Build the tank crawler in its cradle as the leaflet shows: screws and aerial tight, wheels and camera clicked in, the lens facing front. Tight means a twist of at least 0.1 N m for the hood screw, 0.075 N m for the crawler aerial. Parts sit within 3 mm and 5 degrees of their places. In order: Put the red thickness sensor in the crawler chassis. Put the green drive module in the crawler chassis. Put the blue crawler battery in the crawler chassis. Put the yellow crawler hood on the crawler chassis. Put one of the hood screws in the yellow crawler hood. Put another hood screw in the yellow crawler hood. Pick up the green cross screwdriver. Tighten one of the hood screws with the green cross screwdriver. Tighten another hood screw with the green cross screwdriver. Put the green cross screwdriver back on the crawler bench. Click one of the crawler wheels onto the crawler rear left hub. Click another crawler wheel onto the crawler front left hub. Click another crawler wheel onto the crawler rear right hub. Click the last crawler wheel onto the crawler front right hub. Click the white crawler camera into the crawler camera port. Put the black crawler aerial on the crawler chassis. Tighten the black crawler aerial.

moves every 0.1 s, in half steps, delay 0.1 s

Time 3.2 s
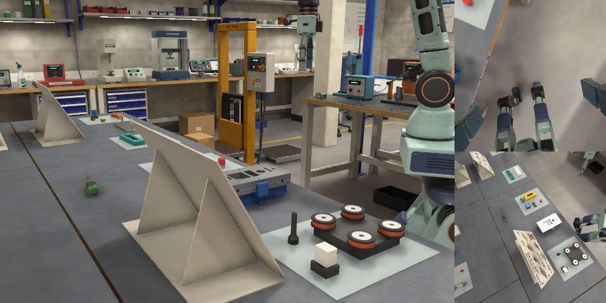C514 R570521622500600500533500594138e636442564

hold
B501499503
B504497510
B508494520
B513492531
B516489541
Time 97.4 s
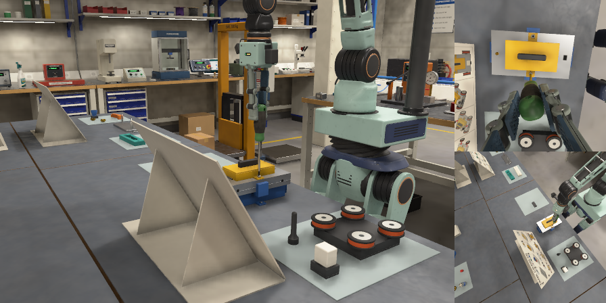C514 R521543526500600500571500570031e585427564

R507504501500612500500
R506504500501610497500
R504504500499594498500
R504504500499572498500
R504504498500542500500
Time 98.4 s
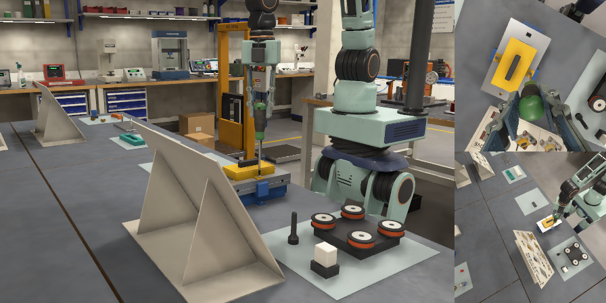C514 R523541526501600500597499475031e587426564

R496498500500418500500
R496500500500398500500
R495500498500392500500
R495500498500390500500
R497500497500390500500
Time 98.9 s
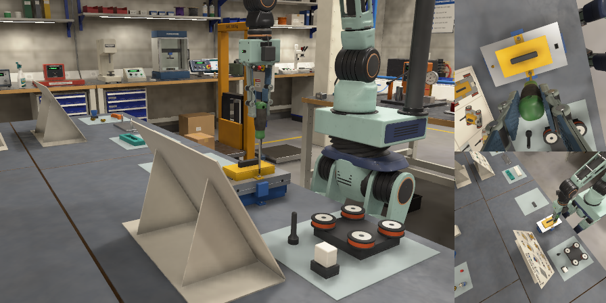C514 R521541526501600500581499558031e586427564

R496500495500390500500
R496500495500388500500
R498500494500388500500
R500498496500390500500
R502498495499388498500
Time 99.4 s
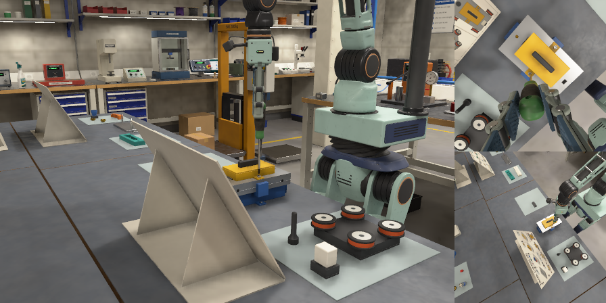C514 R520541525500600501489499599031e585427564

R502500495499388498500
R502500495500390500500
R505500496500390500500
R506500498500390500500
R506500498500388500500
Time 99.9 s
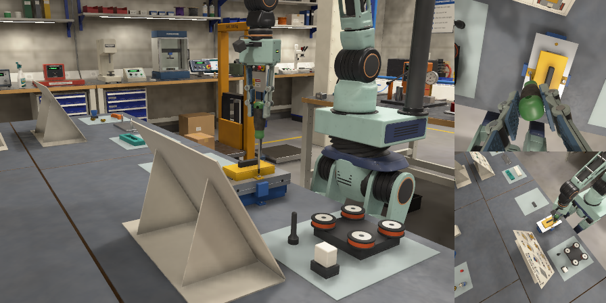C514 R521541524500600501408499539031e585427565

R504500500500388500500
R505498502500390500500
R505498502499390498500
R505500502500390500500
R503500503500392500500
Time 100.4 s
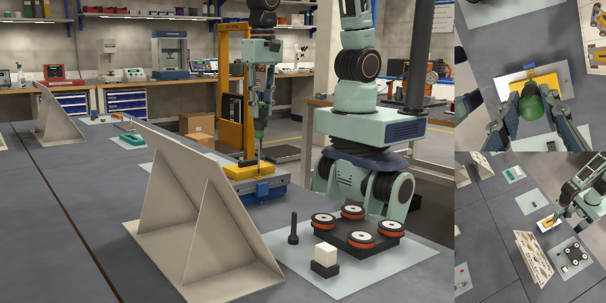C514 R523541524500600500422500438031e585427566

R503500503500408500500
R502500504500430500500
R501500502500462500500
R500498500500486500500
hold
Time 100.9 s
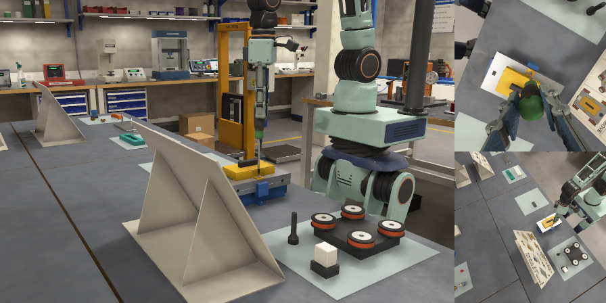C514 R523541524500600500475500403031e586426567

R500500500
hold
R502504499
R502508499
R502510499
R500510500500504500500
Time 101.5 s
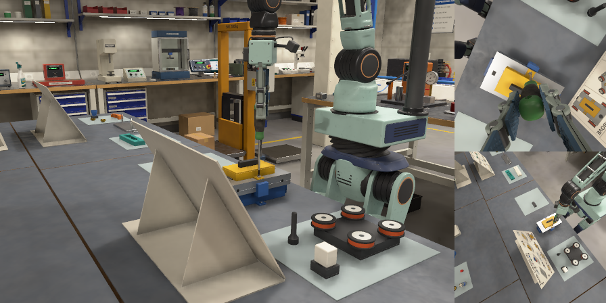C514 R523542524500600500475500403031e585426567

R499506498499528498500
R498504496500558500500
R498504496500584500500
R494504496500602500500
R493504499499610498500
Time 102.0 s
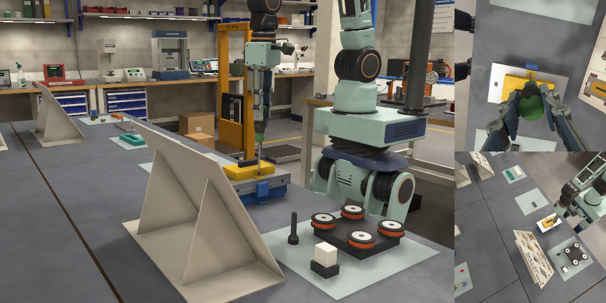C514 R523543524500600500440500420031e585427566

R493504499500614500500
R496504500501614502500
R494504500501612502500
R493504503500612500500
R493504505500612500500
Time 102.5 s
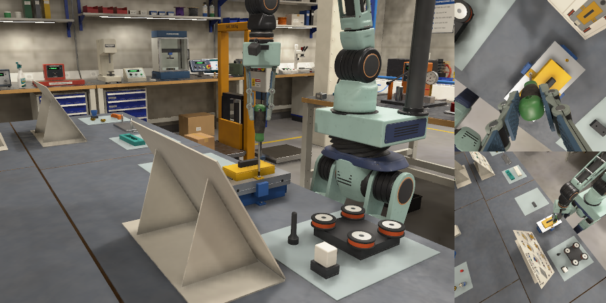C514 R522543523500600500401500514031e584427565

R496504506501612502500
R496504506501614502500
R497504508502612499500
R499504507502612499500
R501504508502612499500
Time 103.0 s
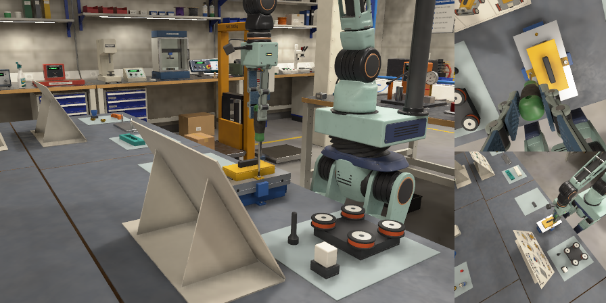C514 R520543525500600500464500593031e584427564

R503504507502614499500
R503504507502612499500
R505504507502612499500
R507504506502612499500
R508504503502612499500
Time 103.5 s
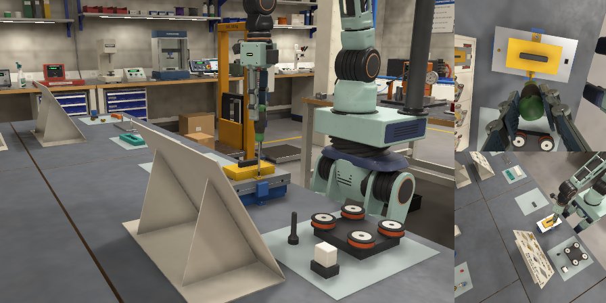C514 R521543526500600500564500577031e585427564

R507506501502614499500
R507506501502608499500
R505504502501594497500
R504504500499572498500
R504504500502542499500
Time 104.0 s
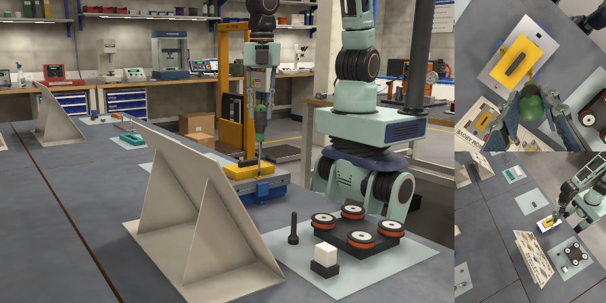C514 R522543527500600500599500488031e587427564

R504504498502514499500
R501496502
R501488502499496498500
R499488503499472498500
R496494502500442500500
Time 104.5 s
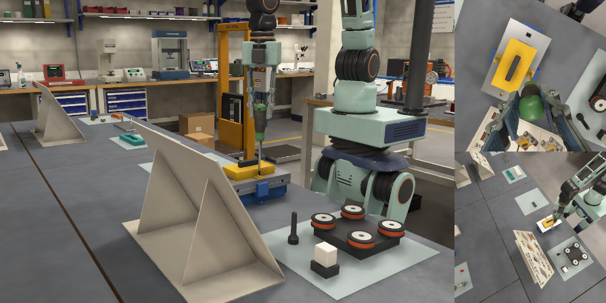C514 R523542527500600500596500472031e588426564

R496500500502412499500
R493500499500394500500
R493500499500386500500
R495498498500386500500
R494498496498386501500
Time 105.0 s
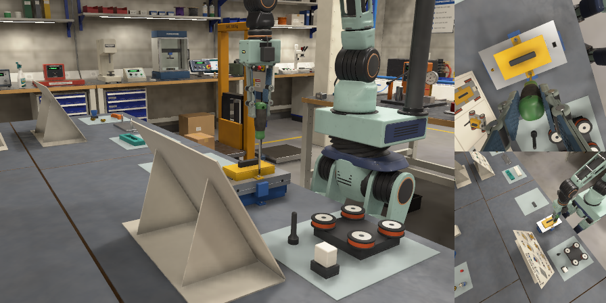C514 R521541527500600501585499552031e586427564

R496500495498384501500
R498500494500384500500
R498500494500384500500
R500500494500386500500
R501500493500384500500
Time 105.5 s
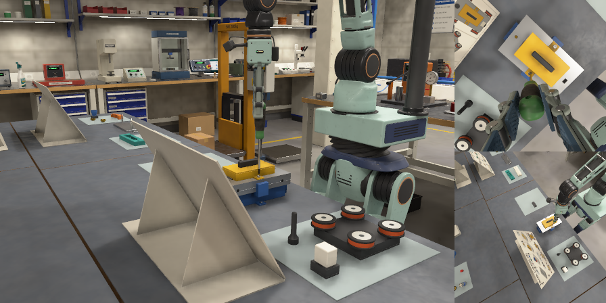C514 R520541525500600500491500600031e585427564

R502500495500384500500
R502500495500388500500
R505500496500404500500
R504498498500426500500
R502498499500460500500
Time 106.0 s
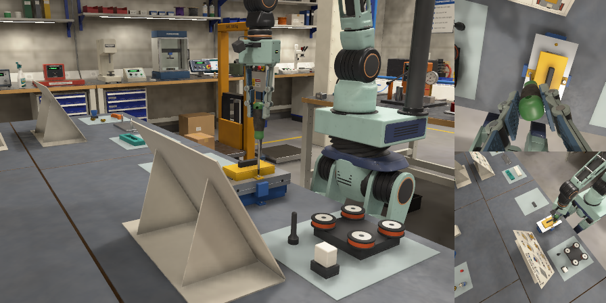C514 R521542524500600500409500542031e585427565

R502500499500486500500
hold
R500500500
hold
R499508498
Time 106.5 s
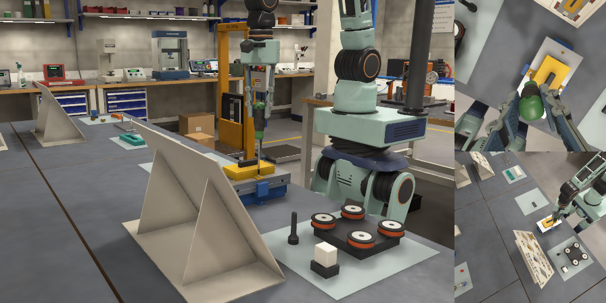C514 R521541524499600500403500525031e585427565

R499516498502506499500
R497512499502528499500
R496504502500556500500
R497504503498584501500
R497504503501602502500
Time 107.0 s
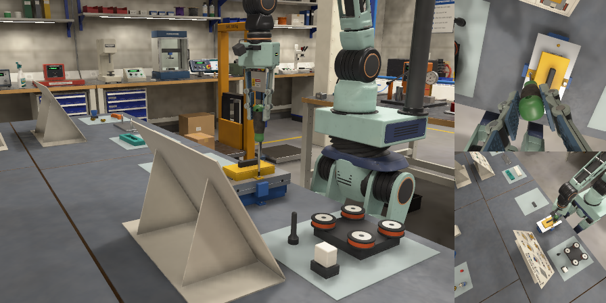C514 R521543524500600500415500553031e583427564

R497504503500610500500
R498504505500612500500
R500504506500612500500
R500504506500612500500
R502504506500612500500
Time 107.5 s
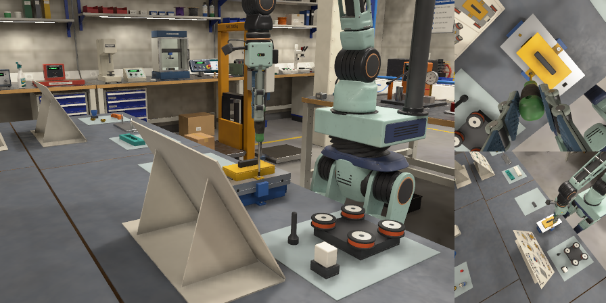C514 R520543525500600500503500600031e584427563

R504504505500608500500
R504504505500592500500
R503504503500574500500
R503504501500556500500
R503504501500544500500
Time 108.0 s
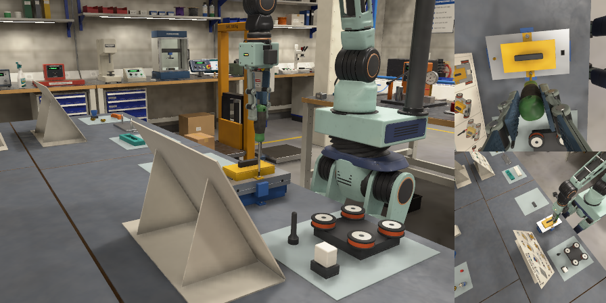C514 R521543526500600500577500563031e585427563

R503504501500544500500
R503504501500552500500
R504504500500556500500
R504502498500556500500
R504504498500558500500
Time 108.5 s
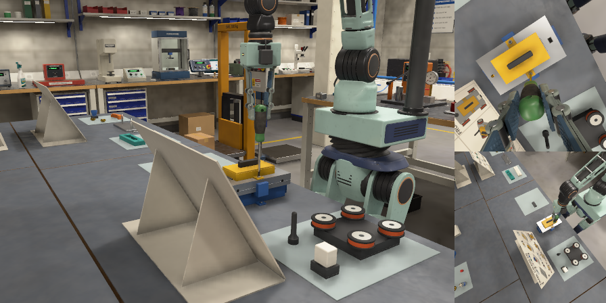C514 R522543526500600500598500522031e586427563

R502504499500556500500
R502504499500548500500
R502504499500538500500
R502504499500524500500
hold
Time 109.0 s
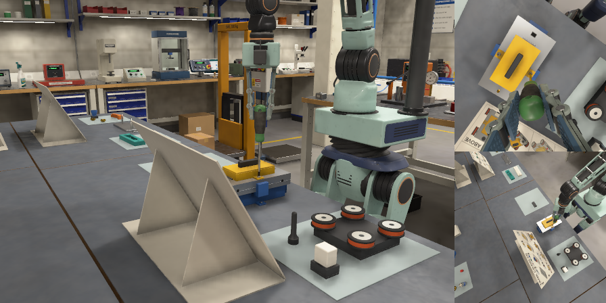C514 R522543526500600500598500481031e587427563

hold
R498492501498500501500
R498480501498496501500
R497474499500482500500
R497480499500468500500
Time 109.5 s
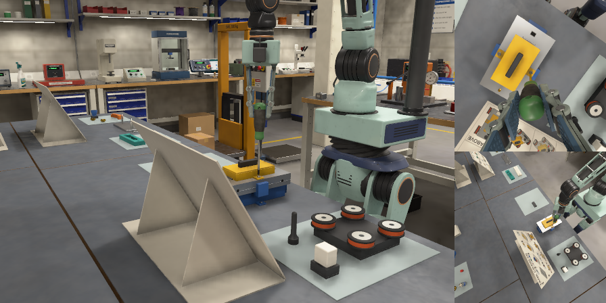C514 R522541526499600500599500483031e588426564

R495486498499454498500
R493484499499444498500
R488482496500432500500
R480484493500420500500
R464490491500410500500
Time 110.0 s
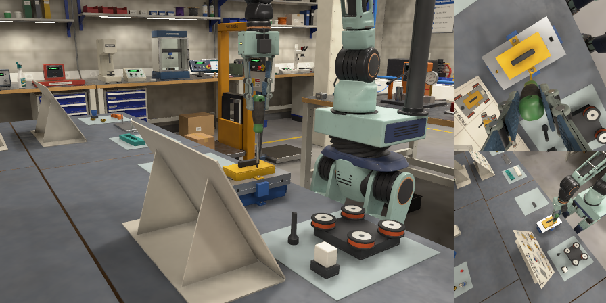C514 R520536525500600500593500536031e588426565

R448496489500402500500
R443498489500396500500
R443500494498392501500
R454500510498392501500
R465500530499392503500
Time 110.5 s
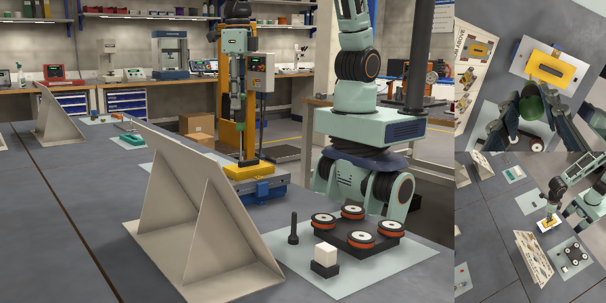C514 R506535523501600500523500597031e578429559

R471498538499392503500
R476498541500392500500
R489500541500392500500
R504500542500390500500
R522500543501390502500
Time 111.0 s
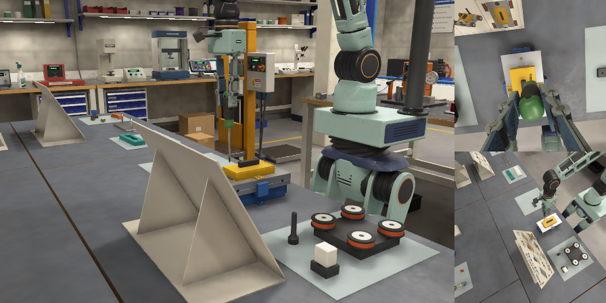C514 R500535534500600500428500569031e574430563

R531502543501392502500
R531502537502400499500
R528504530501408497500
R519510518501418497500
R511514506500430500500
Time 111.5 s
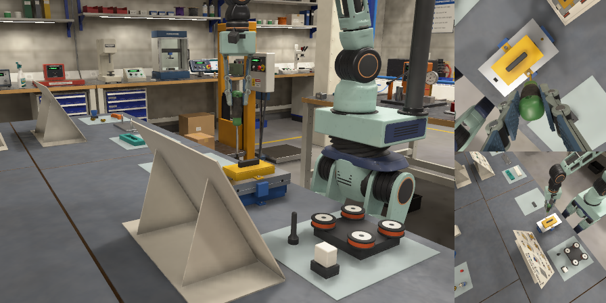C514 R508536544500600500402500481031e581427569

R507514501500440500500
R505510502500452500500
R505508502500464500500
R503506501500474500500
R502502499500486500500
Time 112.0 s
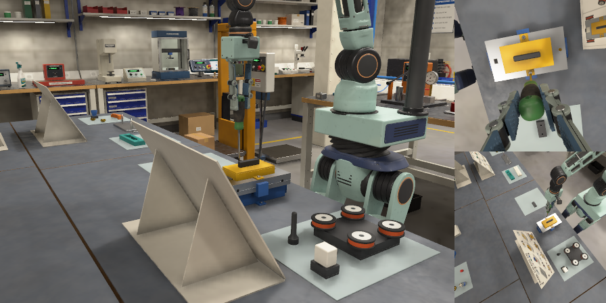C514 R509539545500600500421500438031e582427570

R500500500
hold
hold
R500498500500504500500
R501500502500508500500
R501506502
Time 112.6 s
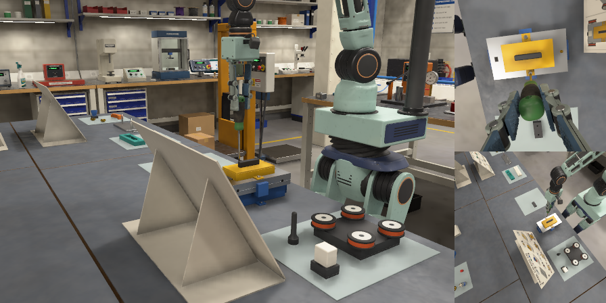C514 R509539545500600500423500436031e582427570

R500510500500506500500
R499506498500530500500
R497502499500558500500
R496500500500582500500
R494500500500602500500
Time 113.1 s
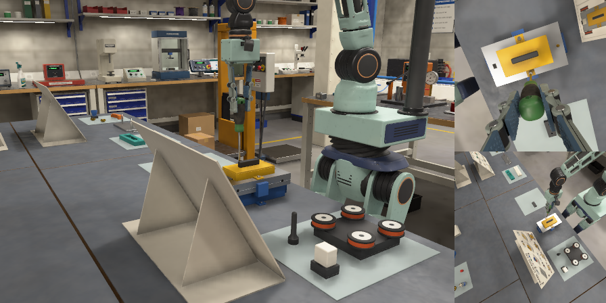C514 R509541545500600500410500457031e581427570

R494498500500612500500
R494498500501612502500
R494500502500612500500
R496500506500612500500
R496500506500612500500
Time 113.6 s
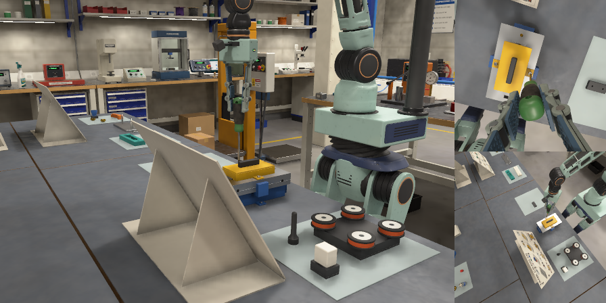C514 R508541545500600500416500555031e580427568

R499500507500610500500
R500500506500612500500
R502500506500612500500
R502500506500610500500
R502500506500612500500
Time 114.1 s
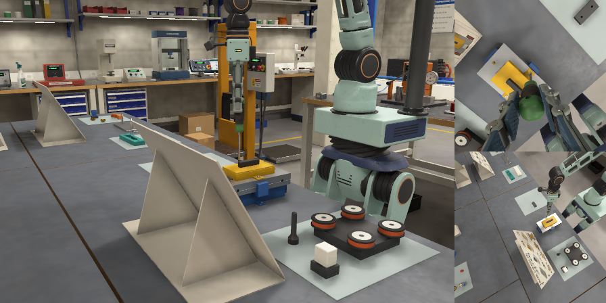C514 R507541547500600500508500600031e581427567

R504500505500610500500
R505500502500612500500
R505498502500612500500
R505498502500612500500
R506500500500612500500
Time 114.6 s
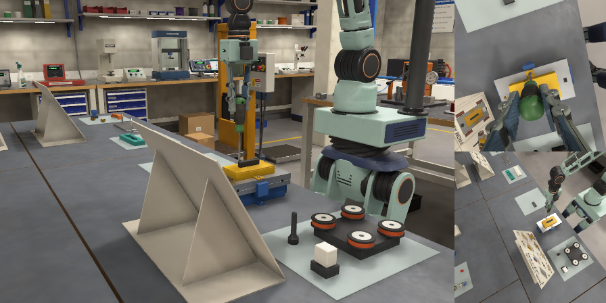C514 R508541548500600500591500541031e582427567

R506500498500606500500
R506500498500592500500
R504500498500572500500
R502500499500540500500
R502498499
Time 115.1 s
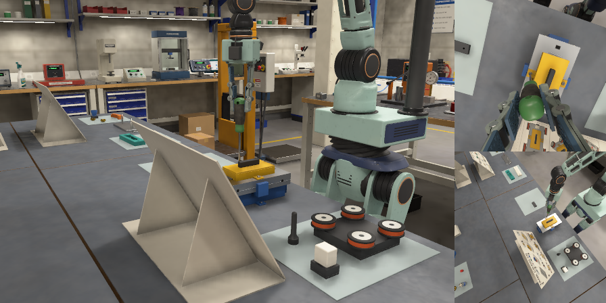C514 R510541547500600500588500452031e583427566

R500490500499502498500
R500482500500496500500
R498488501500472500500
R498496501500444500500
R496500502500418500500
